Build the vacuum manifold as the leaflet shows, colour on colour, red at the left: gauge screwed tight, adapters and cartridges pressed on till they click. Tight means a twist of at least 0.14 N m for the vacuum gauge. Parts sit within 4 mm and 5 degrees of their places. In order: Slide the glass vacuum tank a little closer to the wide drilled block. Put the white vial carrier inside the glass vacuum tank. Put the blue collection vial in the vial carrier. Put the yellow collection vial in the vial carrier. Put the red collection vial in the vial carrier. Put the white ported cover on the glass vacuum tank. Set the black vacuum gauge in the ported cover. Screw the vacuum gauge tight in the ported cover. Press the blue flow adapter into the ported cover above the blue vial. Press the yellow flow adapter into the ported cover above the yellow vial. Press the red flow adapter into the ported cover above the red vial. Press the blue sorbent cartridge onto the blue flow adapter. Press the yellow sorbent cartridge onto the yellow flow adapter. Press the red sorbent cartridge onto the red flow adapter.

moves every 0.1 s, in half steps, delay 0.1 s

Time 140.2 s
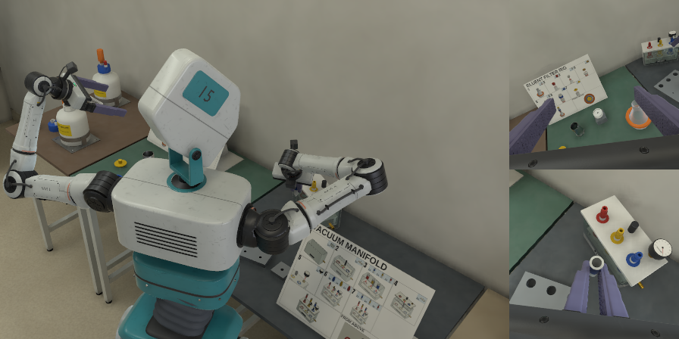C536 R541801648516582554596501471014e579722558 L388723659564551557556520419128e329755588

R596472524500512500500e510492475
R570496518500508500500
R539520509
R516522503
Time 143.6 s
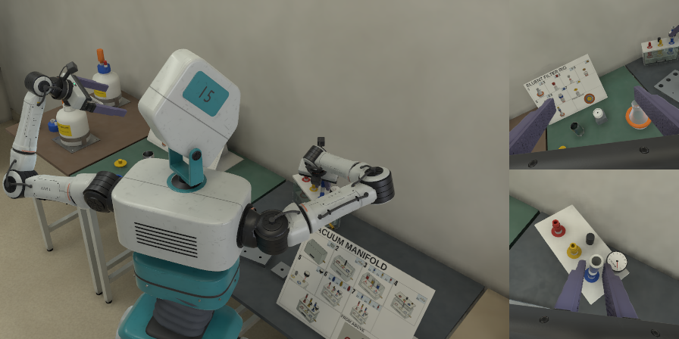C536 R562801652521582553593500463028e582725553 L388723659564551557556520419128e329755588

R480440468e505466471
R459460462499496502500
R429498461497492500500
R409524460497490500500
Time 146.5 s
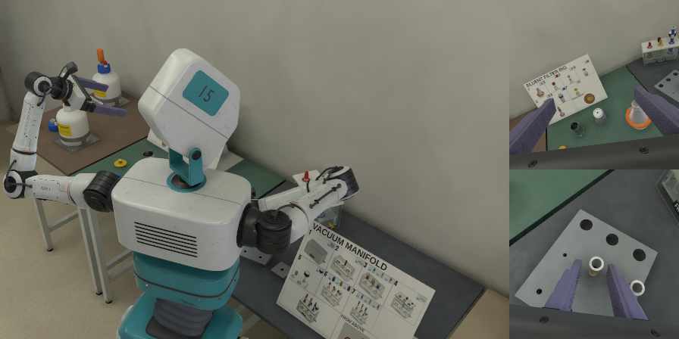C536 R503839629504584554600500493042e563743579 L388724659564551557556520419128e329755588

R500500500500500500460
R500500500500500500460
R500500500500500500460
hold
R500500500500500500475
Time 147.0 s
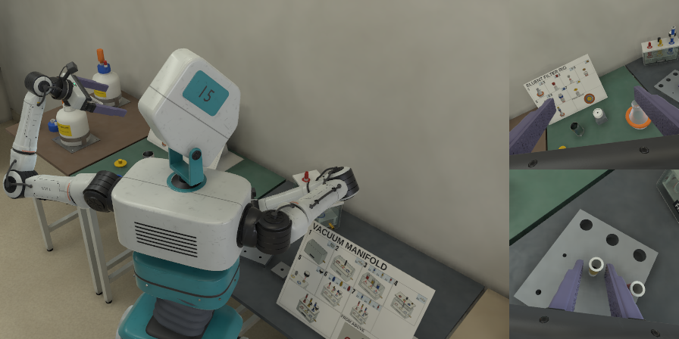C536 R503839629504584554600500493025e563743579 L388723659564551557556520419128e329755588

hold
R500496500
R502478501
R506458505500502500500
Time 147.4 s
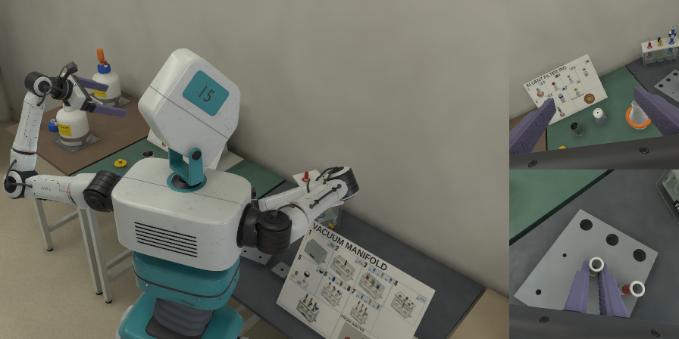C536 R503839629504584554600500493014e563743578 L388723659564551557556520419128e329755588

R529448521500508500500e516456487
R555442540500512500500e523446478
R571442549500514500500e525448472
R577442555500516500500
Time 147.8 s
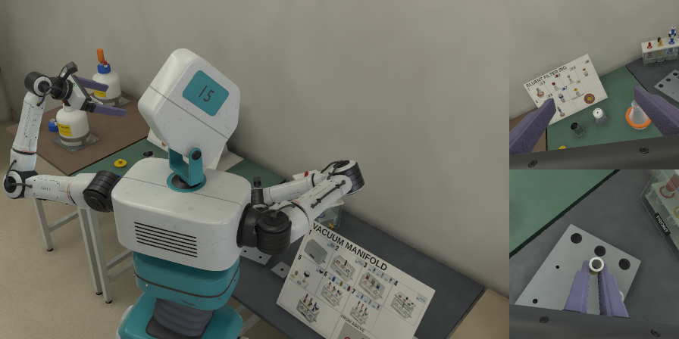C536 R509828634506584554599500488014e567735575 L388723659564551557556520419128e329755588

R580442557500518500500
R580442557500518500500
R581442555500516500500
R580442554500516500500e504468485
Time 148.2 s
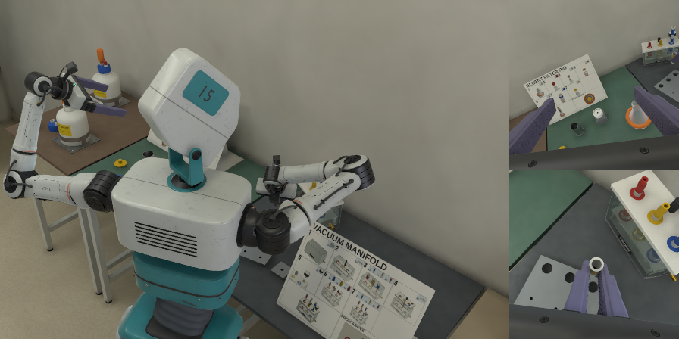C536 R526815646513584552597500475014e572726569 L388723659564551557556520419128e329755588

R578442556501518498500
R580442557501518498500
R580444557500516500500
R577450552500516500500
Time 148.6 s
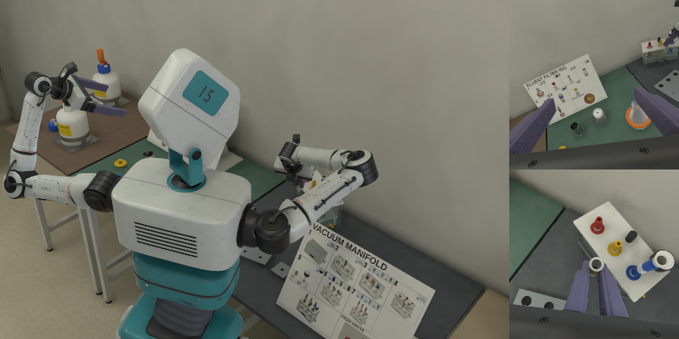C536 R544803658519584550593501463014e572721567 L388724659564551557556520419128e329755588

R555480540501512498500
R534512525501508498500
R515518510
hold
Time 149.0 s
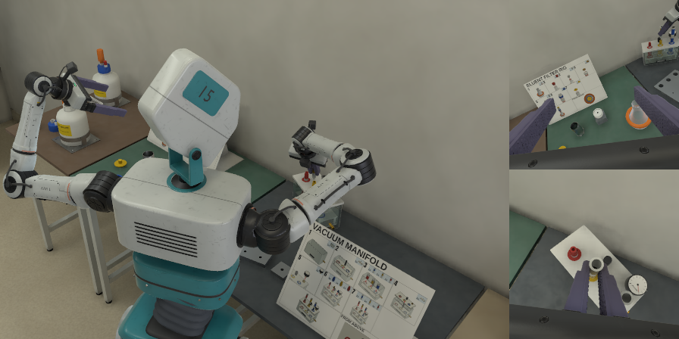C536 R556798667524584548589501455014e571721569 L388723659564551557556520419128e329755588

R500500500
R500500500
R500502500
R498508499
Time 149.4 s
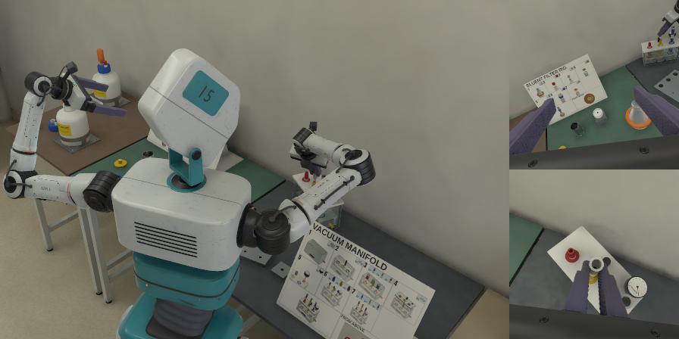C536 R557799667524584548589501455014e571722569 L388723659564551557556520419128e329755588

R498514499
R498514499
R500512500e496500505
R500516500e495500506
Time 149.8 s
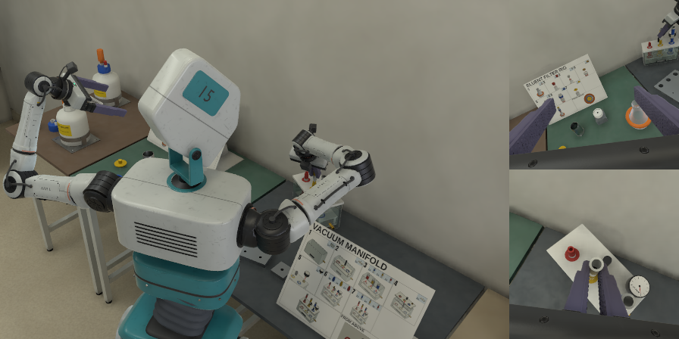C536 R557801667524584549589500455014e571723569 L388723659564551557556520419128e329755588

R500520500
R500524500
R500526500497500500500
R501522498
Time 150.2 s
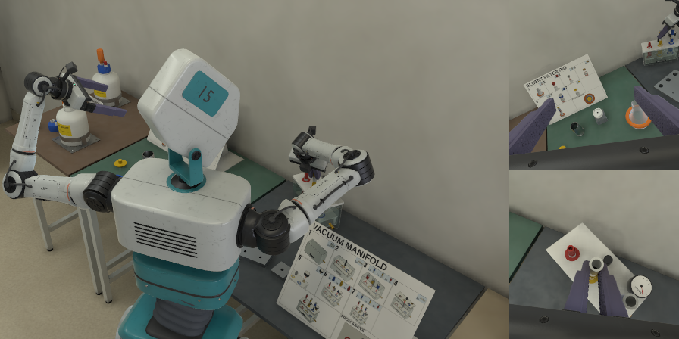C536 R557803667525584549589501455014e570723570 L388723659564551557556520419128e329755588

hold
R501514498
R501506498
hold
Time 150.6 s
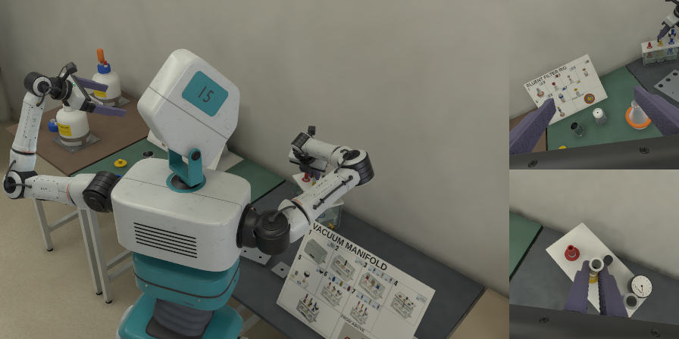C536 R556803667525584549589500455014e570723570 L387723658564551557556520419128e329755588

R500504500
hold
hold
R500504500499500502514
hold
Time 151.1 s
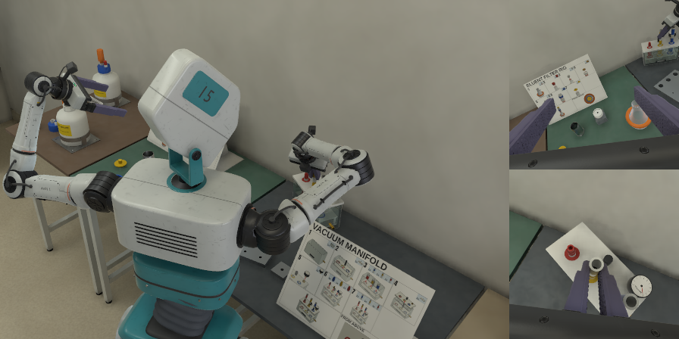C536 R556803667525584548589500455014e570723570 L388723659564551557556520419128e329755588

hold
hold
hold
hold
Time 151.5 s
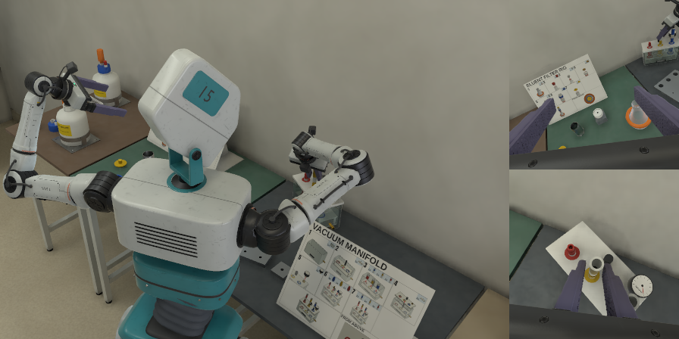C536 R556803667524584548589500455028e570723570 L388723659564551557556520419128e329755588

R499488494
R496468486
R489450478
R483442473
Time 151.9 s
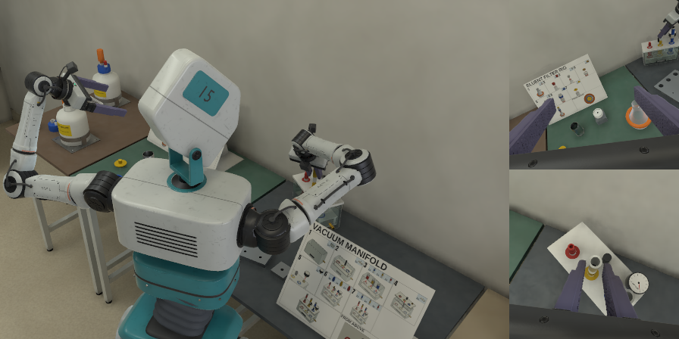C536 R556798665524584548589500455028e571721568 L388723659564551557556520419128e329755588

R473460460500496500514
R457498445500490500500e515484471
R446526433498486499500
R441536429497484500500
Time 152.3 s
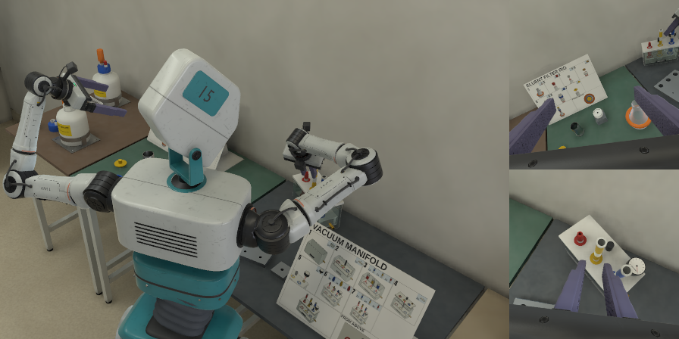C536 R548793655522584550591500459028e574716563 L388723659564551557556520419128e329755588

R441540427497484500500
R441544427497484500500
R441546429499484502500e510514490
R443550433499484502500e508514496
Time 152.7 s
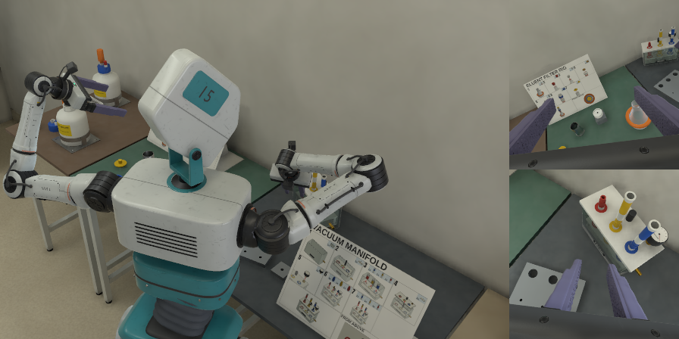C536 R535802639516585551596499471042e577719558 L388723659564551557556520419128e329755588

R445556435497482500500e503522505
R448562437496484502500e502530510
R450566441496484502500e497536516
R453568444497484500500e495546519
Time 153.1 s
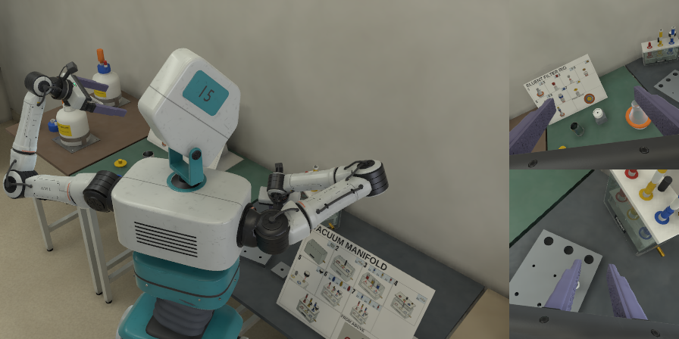C536 R524815625509585551598500483042e578724559 L388723659564551557556520419128e329755588

R461562453500486500500e497544516
R471550466499488502500e498542509
R484532479499492502500e503532500
R493514492e503520497
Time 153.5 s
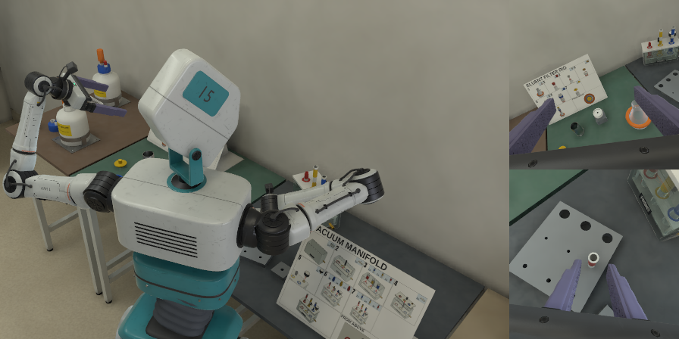C536 R516827616504586551600500493042e577733563 L388723659564551557556520419128e329755588

hold
R500500500
hold
R501508506
R503526515
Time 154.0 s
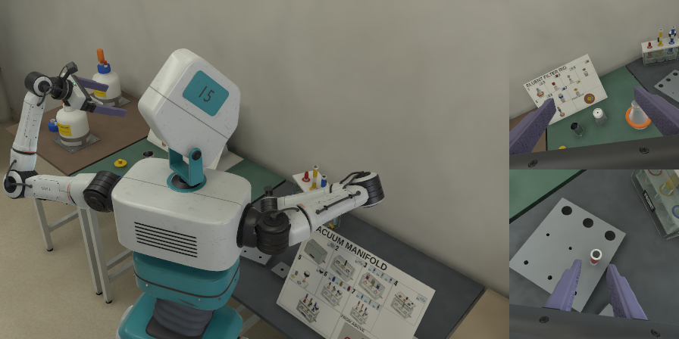C536 R516828616503586551600500493042e578736562 L388723659564551557556520419128e329755588

R502538523
R503540525
R501536521e486518517
R502528517
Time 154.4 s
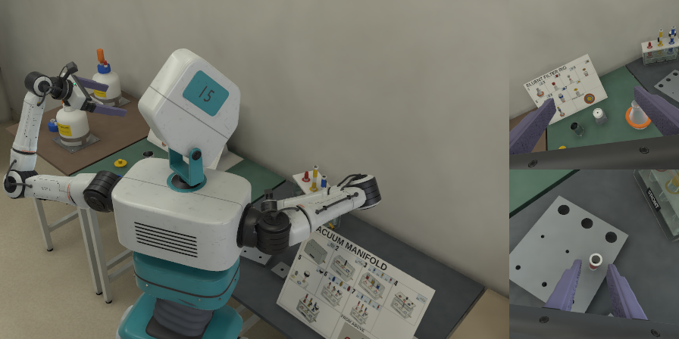C536 R516835620503586551600500493042e576740565 L388723659564551557556520419128e329755588

R501518511
R501508506
hold
hold
